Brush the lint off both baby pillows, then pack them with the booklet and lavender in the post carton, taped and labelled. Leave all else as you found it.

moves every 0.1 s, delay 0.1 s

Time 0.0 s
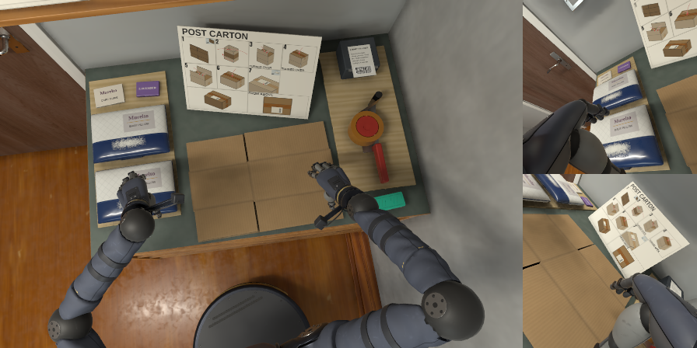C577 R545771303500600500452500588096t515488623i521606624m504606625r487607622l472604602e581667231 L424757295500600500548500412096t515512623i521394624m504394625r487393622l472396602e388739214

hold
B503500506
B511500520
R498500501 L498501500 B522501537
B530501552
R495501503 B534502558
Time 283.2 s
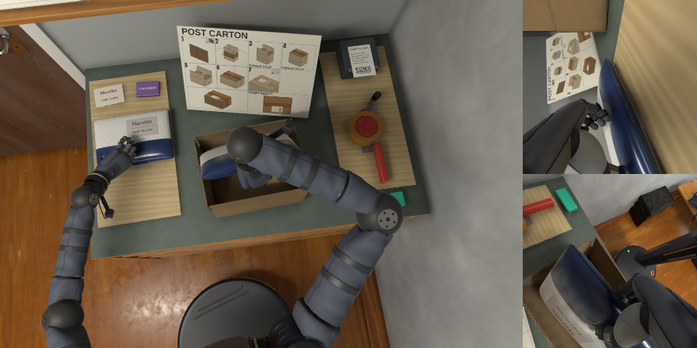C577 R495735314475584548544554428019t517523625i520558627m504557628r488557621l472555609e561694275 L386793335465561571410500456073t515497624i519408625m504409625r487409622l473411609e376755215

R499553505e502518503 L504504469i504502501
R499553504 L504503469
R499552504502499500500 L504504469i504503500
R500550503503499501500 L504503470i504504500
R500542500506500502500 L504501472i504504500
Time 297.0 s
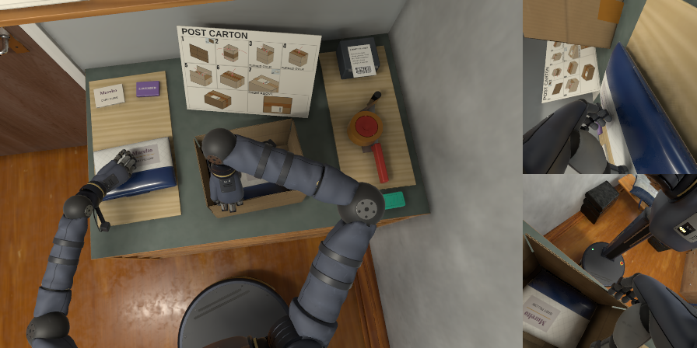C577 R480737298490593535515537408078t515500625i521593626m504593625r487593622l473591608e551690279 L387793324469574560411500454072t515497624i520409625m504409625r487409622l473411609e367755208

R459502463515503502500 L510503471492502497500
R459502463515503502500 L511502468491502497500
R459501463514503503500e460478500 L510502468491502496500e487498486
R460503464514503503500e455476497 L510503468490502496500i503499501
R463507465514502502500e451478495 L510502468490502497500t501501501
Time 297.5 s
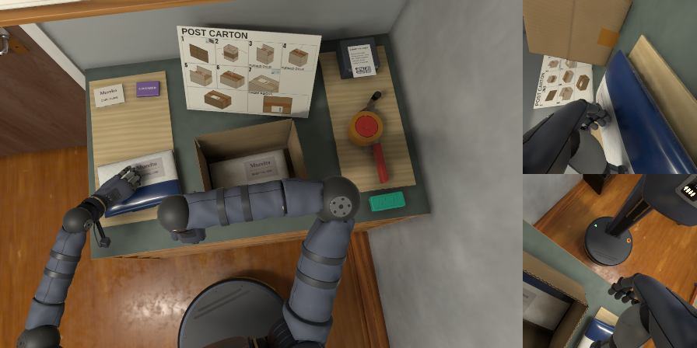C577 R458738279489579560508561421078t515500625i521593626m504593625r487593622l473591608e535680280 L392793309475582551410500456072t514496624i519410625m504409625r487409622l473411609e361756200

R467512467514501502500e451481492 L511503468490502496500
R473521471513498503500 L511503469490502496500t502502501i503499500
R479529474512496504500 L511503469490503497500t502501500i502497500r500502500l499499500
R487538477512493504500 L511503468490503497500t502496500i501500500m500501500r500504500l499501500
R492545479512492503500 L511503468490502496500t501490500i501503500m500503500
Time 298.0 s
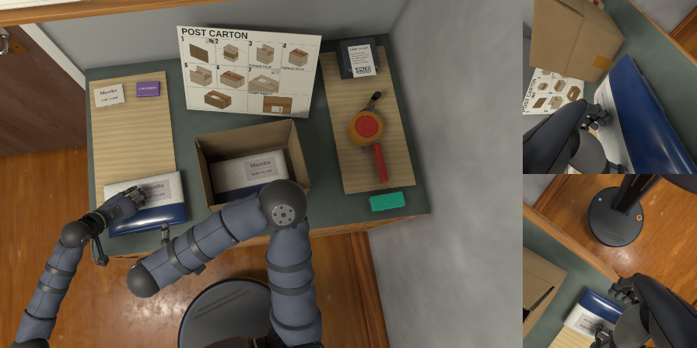C577 R441746263486560578505580440078t515500625i521593626m504593625r487593622l473591608e508672276 L398793292482591538409500459072t514496625i520409626m504409625r487409622l473411609e356755193

R494548480511491503500e453512492 L511503468490502496500t501486499i501507500m500505499
R495550481511490503500 L510504468490502496500t502489499i501505500r500502500l500501500
R496551481511490503500e450535495 L510504468490502497500t502494499m500505500r500504500l500503500
R496551482511490503500e455558501 L510503468490502497500i501504500m501506501r500507500l500506500
R495550482511490503500e462573502 L511502469491502496500t501499500r500507500l500506500
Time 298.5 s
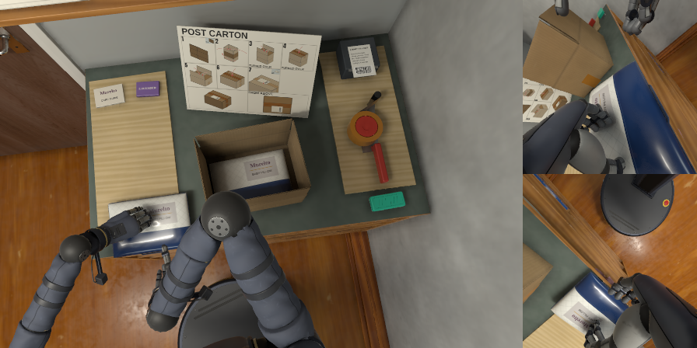C577 R437772252469540586508591460078t515500625i521593626m504593625r487593622l473591608e481682272 L404793275490597524408500462057t514486624i520414626m504413624r488414622l473413609e352755187

R496550482511491503500e470580498 L510502472491502496500t501499500
R496551482512491503500e478581493 L506501482494502498500m500503500r500503500l500503500e498499496
R496547483511491503500e487575489 L503500493t501499500r500502500e499499499
R498529489507494502500e495546492 Lr500502500
R500511497i500504499 Lt501499500
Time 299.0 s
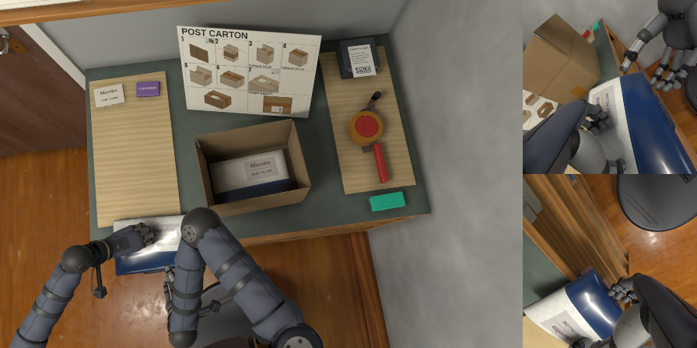C577 R434798243452520586508598482076t515500625i521590626m504593625r487594622l473591608e466723269 L408794264495599514407500464055t514487624i520417626m505418625r488422622l473420609e351755182

Ri500501500 Lt500499500i501500500m499501500r500502500l500502500
hold
hold
L500500500i500499500m500501500r500501500
R501500501 Ll500501500
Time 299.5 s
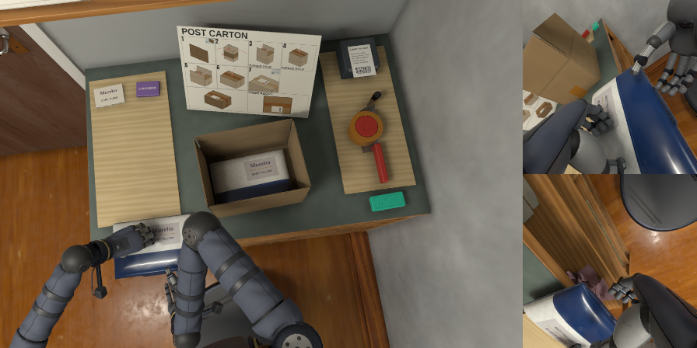C577 R434801242450518585507598484078t515500625i521594626m504593625r487594622l473591608e466727268 L408794264495599513407500464051t515486624i521419625m504420625r488424622l472422609e351755183

R501500502 L500501501
Lm500501500r500501500
hold
hold
hold
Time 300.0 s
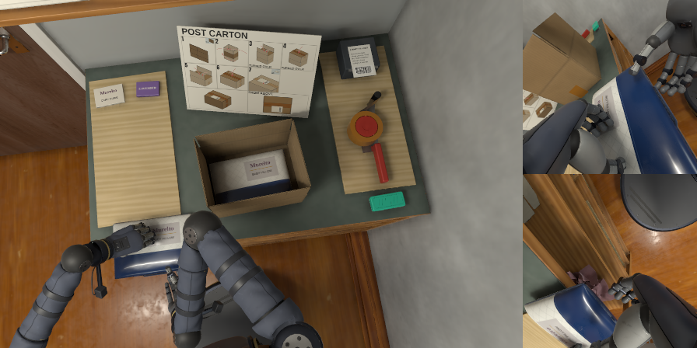C577 R434801242450518585508598484078t515500625i521594626m504593625r487594622l473591608e466727269 L408794264495599513407500464051t515486624i521420625m504421625r488425622l472423609e351755183

hold
hold
hold
Li500499500
hold
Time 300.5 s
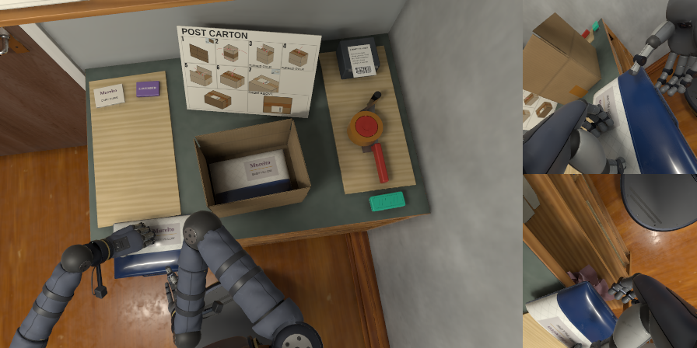C577 R434801242450518585508598484078t515500625i521594626m504593625r487594622l473591608e466727269 L408794264495599513407500464050t515486624i521419625m504421625r488425622l472423609e351755183

Lt500499500
hold
hold
hold
hold
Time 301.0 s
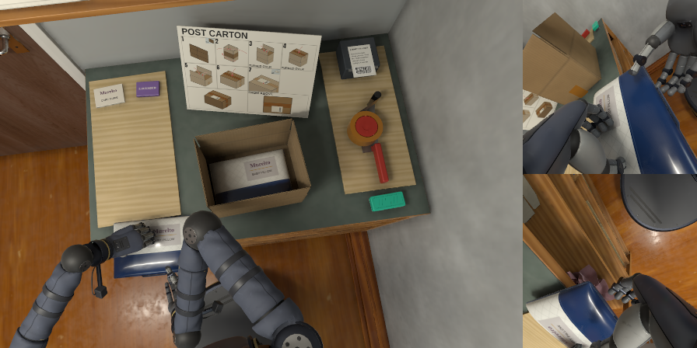C577 R434801242450518585508598484078t515500625i521594626m504593625r487594622l473591608e466727269 L408794264495599513407500464050t516486624i521419625m504422625r488425622l472423609e351755183

Lm500500501
Li500501500
Li500501500
Lr500501500l500501500
Lm500499500
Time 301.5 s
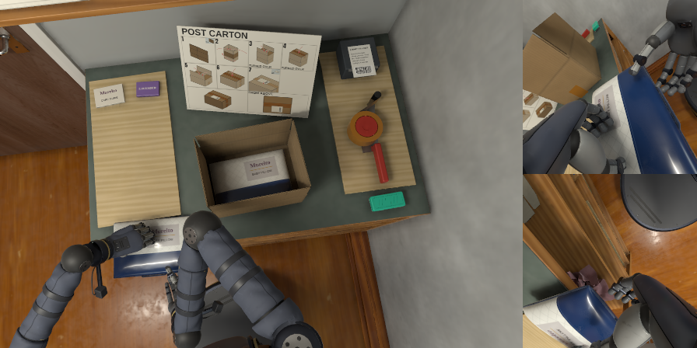C577 R434801242450518585508598484078t515500625i521594626m504593625r487594622l473591608e466727269 L408794264495599513407500464050t516486624i521419625m504423625r488425622l472423609e351755183

hold
R492500496500504500500e500512497
R479500489500510500500e498529491
R473501487500514500500e496536486
R474501491500513500500e495532483
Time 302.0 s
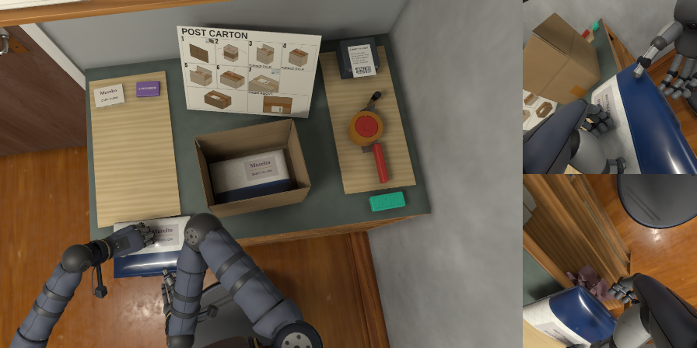C577 R430801240457518588506598483078t515500625i521594626m504593625r487594622l473591608e466733267 L408794264494599513407500464050t516486624i521419625m504423625r488426622l472424609e351755183

R480500498500510500500e499523489
R486500506500506500500e505518496
R492500513500503500500e511515503
R496500519e516511508
R497500521e518509510
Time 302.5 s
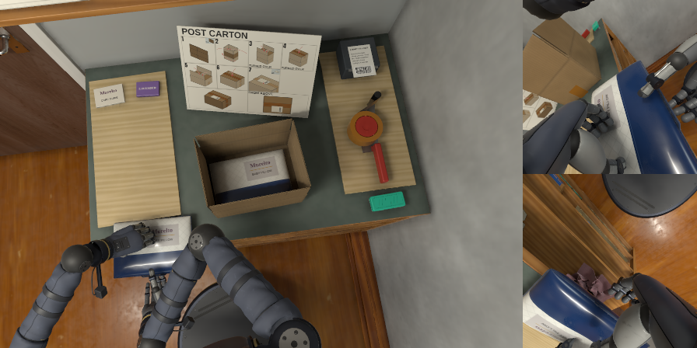C577 R421801241472518594504598483078t515500625i521594626m504593625r487594622l473591608e467746263 L408794264495599513407500464050t516486624i521419625m504423625r488426622l472424609e351755183

R498500522e518509510
R499500516e513507507
R499500507
hold
R500500500501500500500m500499500l499499500
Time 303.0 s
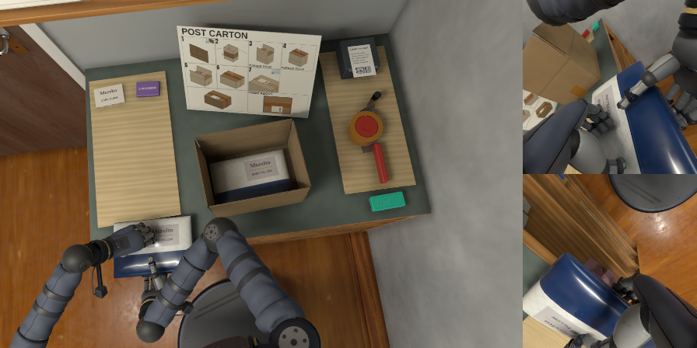C577 R420801250472518594504598482078t515500625i521594626m504593625r487594622l473591608e475749267 L408794264495599513407500464050t516486624i521419625m504422625r488426622l472424609e351755183

Rt500504500i500496500m500495500r500496500l499495501
Rl499496500
Rt500504500i500496500m500495500r500496500l500499499
Rt500504500i500496500m500495500r500496500
Rt500504500i500496500m500495500r500495500l499503498
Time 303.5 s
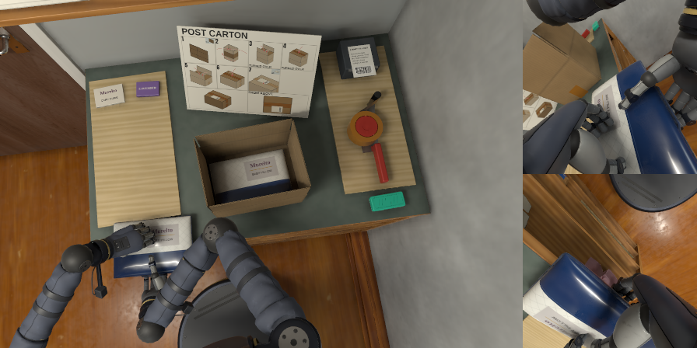C577 R420801250472517595504599483070t515504625i521590626m504588625r487590622l473583611e475749267 L408794264495599513407500464050t516486624i521419625m504422625r488426622l472424609e351755183

Rt500504500i500496500m500495500l499506498
Rt500504500i500496500m500495500r500495500l499507498
Rt500504500i500496500m500495500r500495500l499507498
Rt500504500i500496500m500495500r500495500
Rt500504500i500495500m500495500r500495500
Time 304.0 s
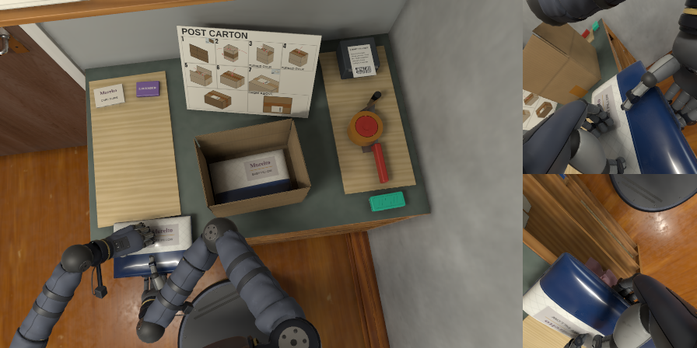C577 R420801250472517595504599483058t515510625i521583626m504580625r487583622l473587610e475749267 L408794264495599513407500464050t516486624i521419625m504422625r488426622l472424609e351755183

Rt500504500i500495500m500495500r500495500
Rt500504500i500495500m500495500r500495500
Rt500504500i500495500m500495500r500494500
Rt500504500i500495500m500495500r500494500
Rt500504500i500494500m500495500r500494500
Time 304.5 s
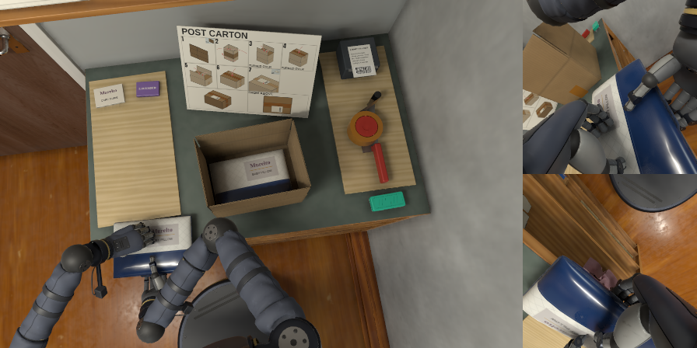C577 R420801250472517595504599483045t515515625i521576626m504574625r487576622l473589609e475749267 L408794264495599513407500464050t515486624i521419625m504422625r488426622l472424609e351755183

R500499500t500504500i500494500m500495500r500494499
Rt500505500i500494500m500494500r500493499
Ri500494500m500494500
Rt500506500i500493500m500494500r500494500
Rt500502499i500493499m500493499r500494500
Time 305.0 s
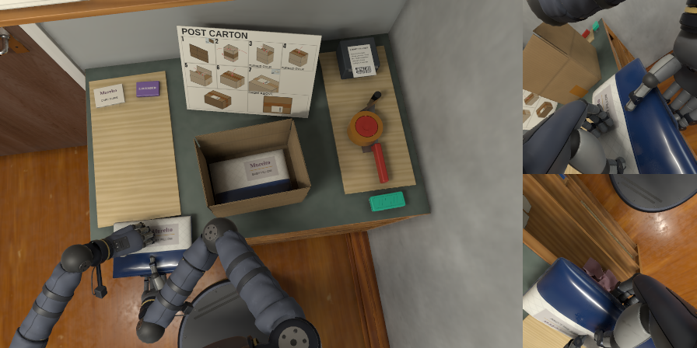C577 R420801250472517594504598483038t515516625i521569626m504569626r487570622l473589609e475749267 L408794264495599513407500464050t515486624i521419625m504422625r488426622l472424609e351755183

Ri500492499m500493499r500494499
Ri500491499m501498499r501493499
Rt499503499r501493499
Rt499507499i500496498m500498499r500491499
Rt500515498i500493497m500495499r500497499
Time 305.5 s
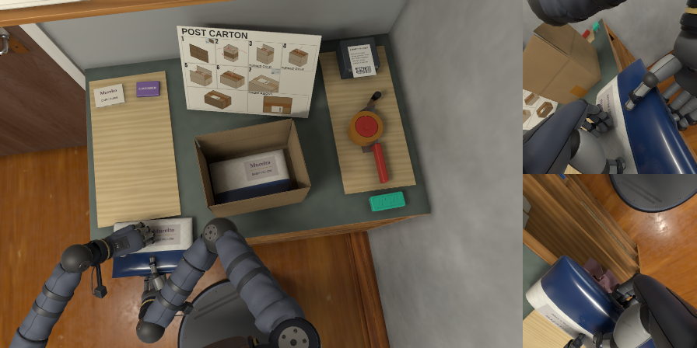C577 R420801250472517594504598483036t516513624i521564627m504565625r487565622l473589609e475749267 L408794264495599513407500464050t515486624i521419625m504422625r488426622l472424609e351755183

Rt500522497i500489496m500494498r500496499l500501500
Rt500522496m500494498r501496498
Rt500520496i499489497r501496499
Ri499489497m500494499
hold
Rt500517496m501493498
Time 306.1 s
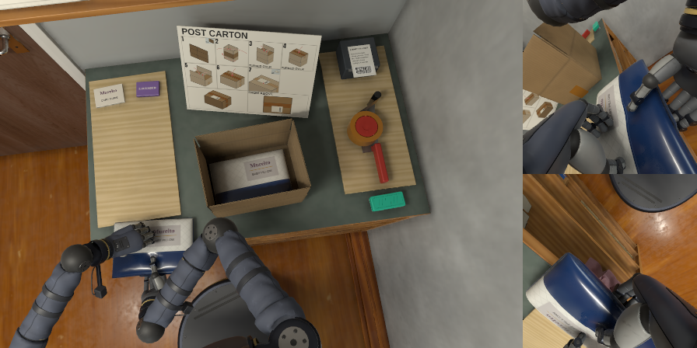C577 R420801250472517594504598483026t516521624i521561625m503563625r488564622l472590609e475749267 L408794264495599513407500464050t515486624i521419625m504422625r488426622l472424609e351755183

Rt501518496i499489497m501492498
hold
R500499499
Rt501518496
Rm500492497
Rt501519496i500489496
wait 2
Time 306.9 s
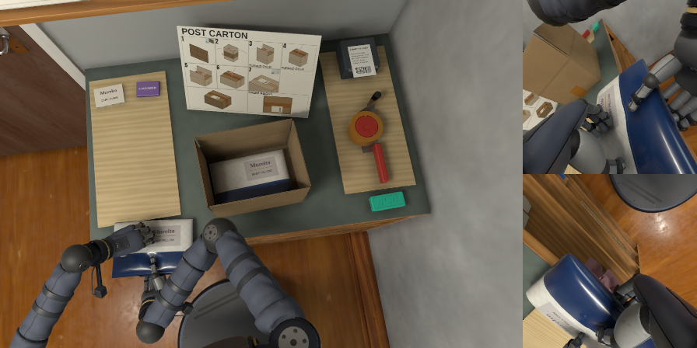C577 R419801250472517594504598483023t516522624i521559625m503562625r488564622l472590609e474749267 L408794264495599513407500464050t515486624i521419625m504422625r488426622l472424609e351755183

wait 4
L500498499
L499480500500499500500
L496462501500497499500
Rr500497499 L487459504501490498500t500503500i500498500m500496500r500495500l500496501
R500498500 L477465507501483498500t500510500i500492500m500490500r500487500l500489500
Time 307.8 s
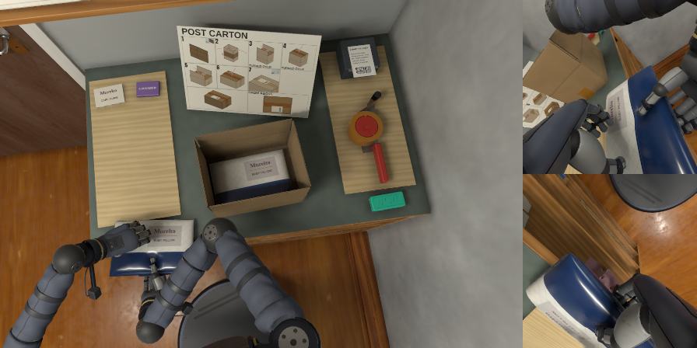C577 R419801250472517595504599483023t516522624i521558625m503561625r488563622l472590609e474749267 L406783265495599513408501461050t515485624i521419625m504422625r488426622l472424609e349752183

R500486500e505504501 L470470509501478497500t500514500i500488500m500486500r500485500l500483498
R500472500m501492498e509509501 L468472510502476496500m500489500r500485500
R500463502499500500500e509509501 L468473510502475496500
R498458504498500500500e501493504 L467473509502475497500l500498499
R496454507497501499500t500520495e493470511 L466473510502475497500
